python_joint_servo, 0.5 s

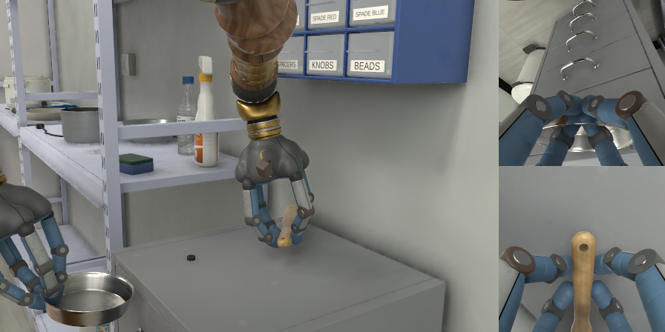R joints 0 59 -90 57 50 -76 -34, 737 83 44, 17 -14 -97, -13 98 -17, 27, tips 0 -23 178, 25 2 178, 2 23 178, -23 0 177. L joints -67 -45 19 126 4 -60 -17, 336 144 -6, 35 -21 -91, -26 91 -31, 4, tips 0 12 178, 11 0 179, -1 -11 179, -10 -1 179. Torso joints 513. Camera 253 -629 350, 48 85 -21, 87 -49 1
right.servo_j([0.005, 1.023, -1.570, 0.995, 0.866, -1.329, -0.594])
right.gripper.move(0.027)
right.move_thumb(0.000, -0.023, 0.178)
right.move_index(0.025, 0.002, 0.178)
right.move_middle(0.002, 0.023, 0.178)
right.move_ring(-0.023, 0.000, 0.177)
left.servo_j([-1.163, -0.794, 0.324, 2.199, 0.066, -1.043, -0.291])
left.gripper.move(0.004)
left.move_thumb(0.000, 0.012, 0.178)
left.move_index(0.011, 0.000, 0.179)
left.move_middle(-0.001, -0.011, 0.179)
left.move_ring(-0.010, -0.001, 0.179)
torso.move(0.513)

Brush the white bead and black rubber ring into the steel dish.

right.servo_j([-0.020, 1.065, -1.674, 0.956, 0.784, -1.172, -0.815])
right.gripper.move(0.012)
right.move_thumb(0.001, -0.001, 0.165)
right.move_index(-0.010, -0.008, 0.155)
right.move_middle(-0.003, -0.010, 0.156)
right.move_ring(0.007, 0.005, 0.157)
left.servo_j([-1.162, -0.795, 0.322, 2.201, 0.064, -1.040, -0.290])
left.gripper.move(0.000)
left.move_thumb(0.000, -0.012, 0.162)
left.move_index(-0.020, -0.009, 0.157)
left.move_middle(0.006, 0.026, 0.150)
left.move_ring(0.026, 0.003, 0.150)
